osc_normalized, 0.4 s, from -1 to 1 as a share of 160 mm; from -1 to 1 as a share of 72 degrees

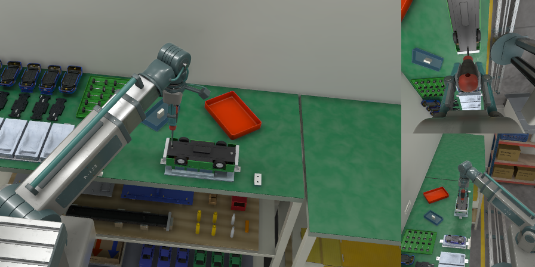R 492 -301 229, 0 0 -100, -100 5 0, 28. Base. Camera -562 -425 1337, 67 2 -74, 9 -99 5

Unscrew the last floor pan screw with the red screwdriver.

[0.010, 0.001, 0.057, -0.002, -0.001, 0.285, 0.51, 0.000, 0.000, 0.000]
